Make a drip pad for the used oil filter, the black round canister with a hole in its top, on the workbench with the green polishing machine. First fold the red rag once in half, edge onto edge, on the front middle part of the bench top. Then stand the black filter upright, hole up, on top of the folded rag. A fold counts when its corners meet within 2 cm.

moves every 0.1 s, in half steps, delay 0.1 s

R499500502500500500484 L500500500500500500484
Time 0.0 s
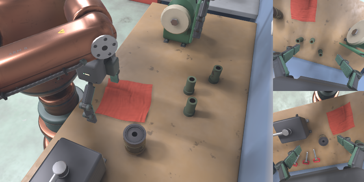C551 R473623343500600500534500594138e399570300 L555617423500600500534500594138e503565494

R497506514 L491506500
R497514535499498497469 L480518499501496503468
R494528565498496495500 L464534499502494505500
R493540594498494495467 L449550498502494505464
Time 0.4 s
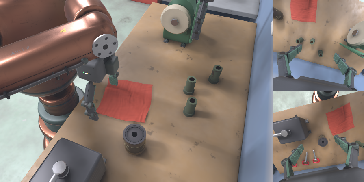C551 R473625347501600500534500594114e400571300 L553619422499600500533500594117e503565495

R492550616498492495500 L436562497502494505500
R490554629498492495468e566502524 L425572496501494507466
R489558635499494493500 L420576496501494507500
R488558637499494493470 L419582495502494508468
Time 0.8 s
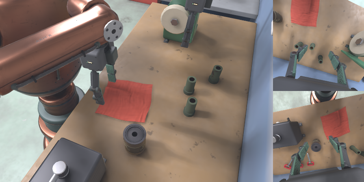C551 R472634365504600498530501595078e410572303 L543630421496600501530500595081e504568500

R490558637499494493500 L419582495502494508500e507522522
R490558637499494493473 L420584493501494507470e506520519
R489562635501494494500 L421586494501494507500
R489566635501492494474 L426588494501494507472
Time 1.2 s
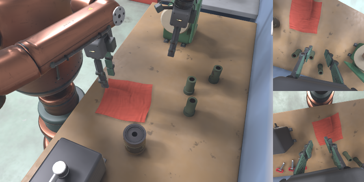C551 R470643387508600497527500596042e425573312 L530643420493600502527500596044e505572503

R489572630501492494500 L429592496501494507500
R489578626499492493500e606522591 L433596494501494507500
R489586621499494493500 L439598495501494507500
R489594614499494493500 L443602496502494508500
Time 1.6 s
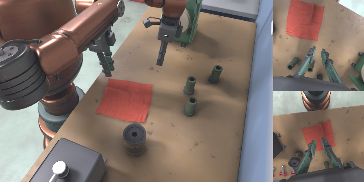C551 R468655407511599497523501597025e442577325 L519658419489599502523500597026e507578504

R490602603501494494500 L450600496501494507500e510544490
R491608593501494494500 L457598495502492505500
R493604576500494496500 L468586496500494504500
R493590560 L474572497501496503500
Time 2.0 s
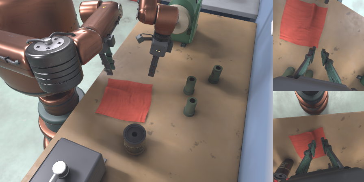C551 R467672422514599497520500598025e455585340 L513673418485599503520500598025e508585502

R496564541 L484550500
R498538521 L491528500
R498516508 L496512500
hold
